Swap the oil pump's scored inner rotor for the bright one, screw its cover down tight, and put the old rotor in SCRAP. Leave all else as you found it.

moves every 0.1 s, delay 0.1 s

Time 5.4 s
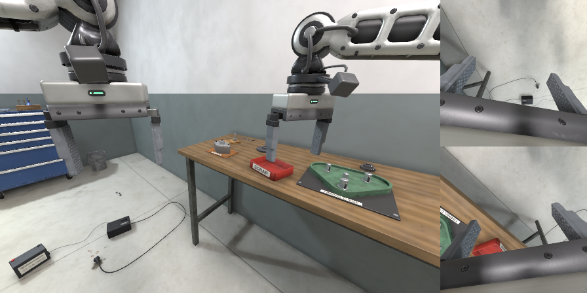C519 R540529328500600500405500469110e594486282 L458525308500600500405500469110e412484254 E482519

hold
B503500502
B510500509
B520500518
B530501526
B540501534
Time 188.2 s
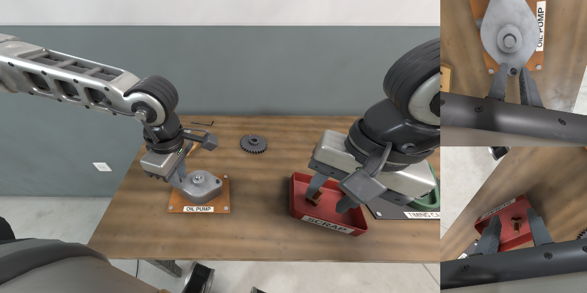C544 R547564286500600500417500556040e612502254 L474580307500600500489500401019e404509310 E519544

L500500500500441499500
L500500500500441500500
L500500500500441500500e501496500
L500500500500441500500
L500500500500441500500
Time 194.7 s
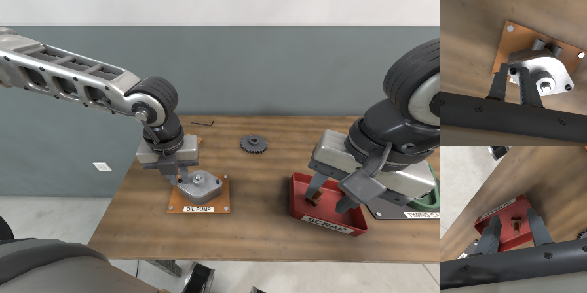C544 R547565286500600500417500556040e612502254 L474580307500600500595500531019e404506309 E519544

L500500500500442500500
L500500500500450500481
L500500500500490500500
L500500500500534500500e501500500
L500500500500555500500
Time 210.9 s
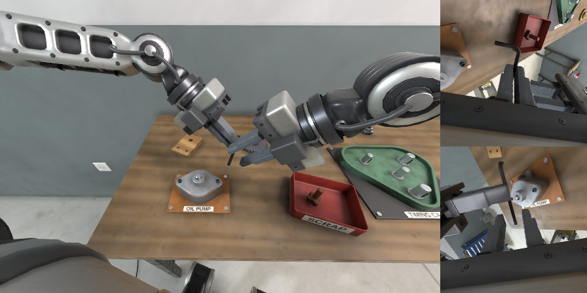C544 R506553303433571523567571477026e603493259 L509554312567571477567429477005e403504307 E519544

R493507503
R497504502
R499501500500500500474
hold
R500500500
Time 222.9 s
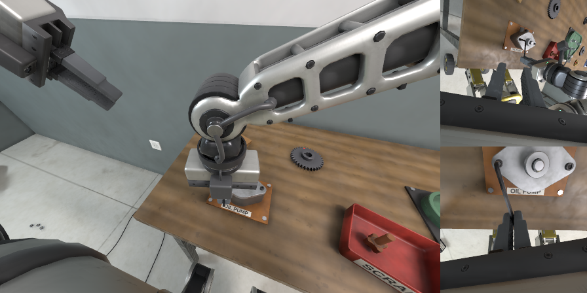C544 R501574291504600500599496489004e562489279 L454529313562578499576439477025e376530276 E519544

R484500502
R486500502501503504500
hold
hold
hold
R486500502501503504500
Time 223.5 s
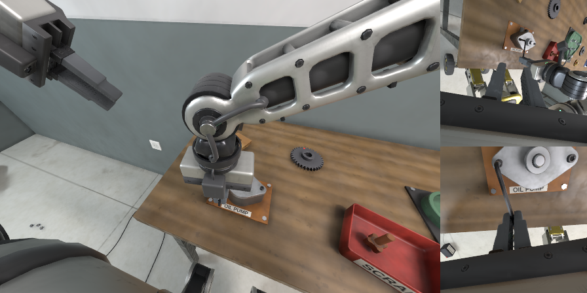C544 R499574291503600499598497483004e561488279 L454529313562578499576439477025e376530276 E519544

R484500503501505504500
R483500503501505504500
R483500504501505504500
R483500504501505504500
R483500505501505504500
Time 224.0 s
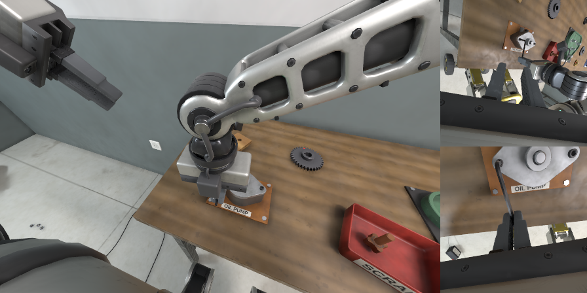C544 R498574292504600499597496476004e559488280 L454529313562578499576439477025e376530276 E519544

R483500505501505504500
R483500505501504504500
R483500506501504504500
R483500506501504505500
R482500507502504505500
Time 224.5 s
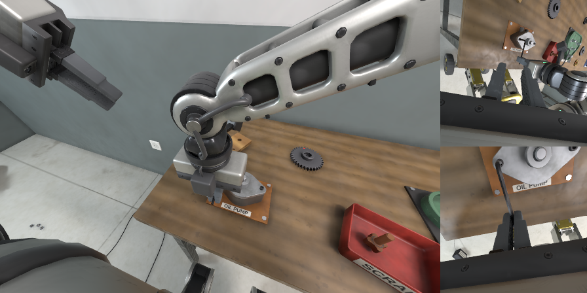C544 R496574292504600498595496469004e558488280 L454529313562578499576439477025e376530276 E519544

R482500507502504505500
R482500508502504504500
R482500508502504504500
R482500509502504505500
R482500509502504505500
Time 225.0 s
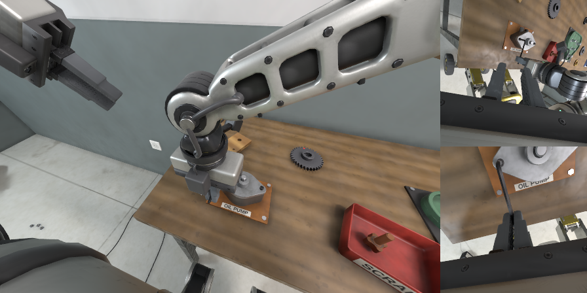C544 R495574293504600498592495462004e556488280 L454529313562578499576439477025e376530276 E519544

R499500501500500500500
hold
R498501501500499500500
hold
hold
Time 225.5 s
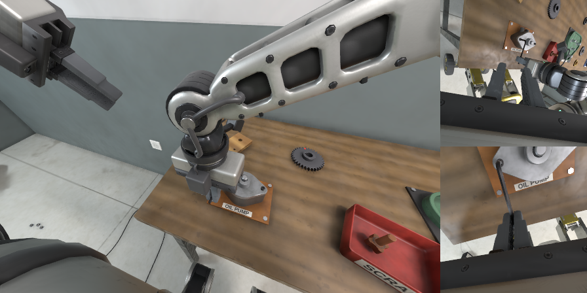C544 R496574292505600498592494462004e556488280 L454529313562578499576439477025e377530276 E519544

R498501501
hold
R499501501500498501500
R500501500501496502500
R502501500501492503500
R504500499501489503500
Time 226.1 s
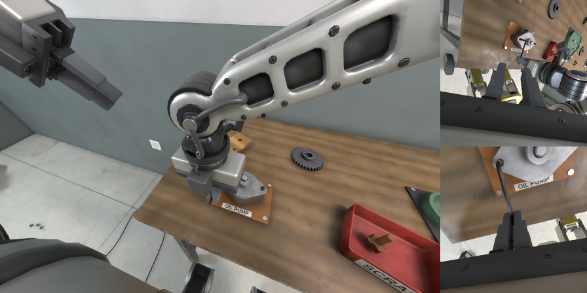C544 R496574292503600499594496466004e559488279 L454529313562578499576439477025e377530276 E519544

R504500499501490503500
R503500499501492502500
hold
R499500500500498501500
R498500501500500501500
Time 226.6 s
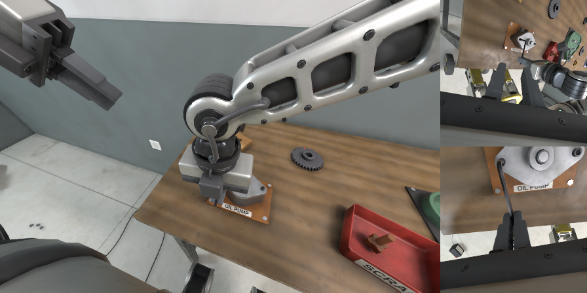C544 R498574291500600500597500477004e562488279 L454529313562578499576439477025e377530276 E519544

R498499501500501500500
R497499501500502500500
R497499501500503500500
R498497501
R499496500
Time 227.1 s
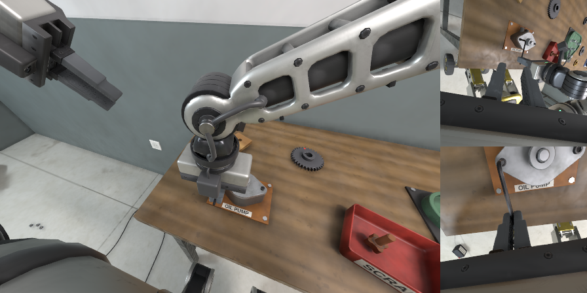C544 R497574292500600499596500473004e561488279 L454529313562578499576439477025e377530276 E519544

R499495500501500501500
R500496500
R500498500
hold
R500500500
